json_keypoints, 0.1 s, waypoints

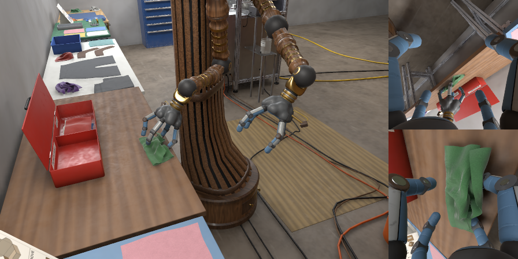R -45 -622 896, -39 -49 -78, 90 -2 -44, 93, tips 0 -57 179, 56 0 179, 0 56 179, -56 0 179. L 406 -546 991, -44 -40 -81, 70 -72 -2, 160, tips 0 89 179, 90 0 179, 0 -90 179, -90 0 179. Base. Camera 654 -1505 1599, -42 75 -51, 88 47 -3
{"right": {"points": [1.7, -563.7, 989.6, -96.0, -620.9, 920.5, 5.6, -622.9, 871.0], "thumb": [0.0, -56.7, 178.8], "index": [55.9, -0.1, 178.6], "middle": [0.0, 55.9, 179.1], "ring": [-55.9, 0.4, 178.7]}, "left": {"points": [458.4, -498.6, 1087.9, 468.5, -610.6, 988.7, 343.6, -481.5, 993.0], "thumb": [0.0, 89.4, 178.5], "index": [89.6, 0.1, 178.9], "middle": [0.0, -89.9, 178.7], "ring": [-90.1, 0.0, 179.1]}, "base": [0.0, 0.0, 0.000]}

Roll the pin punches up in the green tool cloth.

{"right": {"points": [2.6, -563.0, 990.5, -98.6, -620.3, 923.0, 10.6, -622.0, 870.0], "thumb": [0.0, -61.9, 178.8], "index": [62.0, -0.1, 178.6], "middle": [0.0, 62.0, 179.1], "ring": [-62.0, 0.4, 178.7]}, "left": {"points": [458.7, -499.5, 1088.0, 468.2, -610.3, 987.8, 344.3, -481.4, 993.2], "thumb": [0.0, 90.1, 179.0], "index": [90.2, 0.1, 178.4], "middle": [0.0, -89.4, 178.5], "ring": [-90.2, 0.0, 178.5]}, "base": [-0.1, 0.2, -0.001]}
